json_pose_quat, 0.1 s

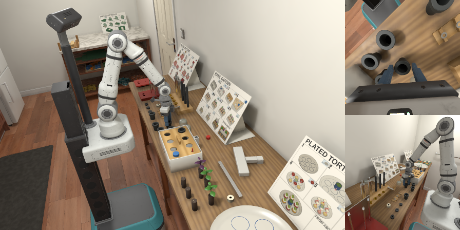R 400 -48 48, 0 0 -100, 55 83 0, 50. Base. Camera 87 -1404 920, 21 83 -51, 95 -30 -10
{"arm": {"position": [0.400, -0.048, 0.048], "rotation": [0.000, 0.287, 0.958, -0.001], "gripper": 0.050}, "base": [0.000, 0.000, 0.000]}

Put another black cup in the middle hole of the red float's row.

{"arm": {"gripper": 0.010}}
